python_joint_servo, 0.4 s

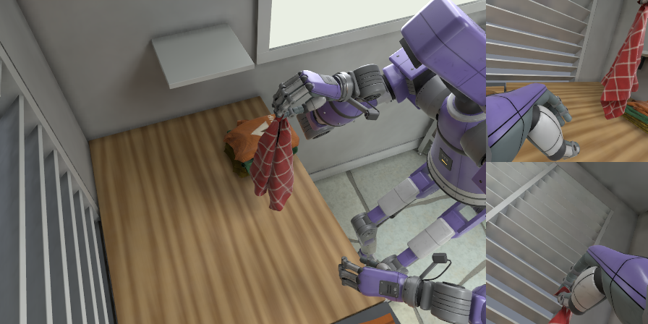R joints 86 12 -28 133 -10 -93 29, 551 -95 1270, 87 -3 -50, 50 -2 87, 0, tips 17 39 123, 21 52 124, 4 45 125, -12 47 121. L joints 29 68 -9 123 97 -36 20, 445 167 960, -4 -74 -67, -96 21 -17, 35, tips 15 -22 125, 21 -72 125, 4 -72 125, -12 -73 122. Torso joints 406. Base. Camera 835 416 1823, -22 -58 -78, -93 36 0
right.servo_j([1.499, 0.215, -0.489, 2.315, -0.182, -1.629, 0.503])
right.gripper.move(0.000)
right.move_thumb(0.017, 0.039, 0.123)
right.move_index(0.021, 0.052, 0.124)
right.move_middle(0.004, 0.045, 0.125)
right.move_ring(-0.012, 0.047, 0.121)
left.servo_j([0.511, 1.185, -0.164, 2.139, 1.697, -0.630, 0.344])
left.gripper.move(0.035)
left.move_thumb(0.015, -0.022, 0.125)
left.move_index(0.021, -0.072, 0.125)
left.move_middle(0.004, -0.072, 0.125)
left.move_ring(-0.012, -0.073, 0.122)
torso.move(0.406)
base.move(0.000, 0.000, 0.000)

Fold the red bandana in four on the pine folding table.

right.servo_j([1.597, 0.216, -0.565, 2.258, -0.177, -1.665, 0.572])
right.move_thumb(0.017, 0.051, 0.118)
right.move_index(0.020, 0.044, 0.121)
right.move_middle(0.004, 0.042, 0.123)
left.servo_j([0.412, 1.156, -0.187, 2.210, 1.438, -0.451, 0.686])
left.gripper.move(0.042)
left.move_thumb(0.015, -0.019, 0.125)
left.move_index(0.021, -0.075, 0.125)
left.move_middle(0.004, -0.075, 0.125)
left.move_ring(-0.012, -0.075, 0.122)
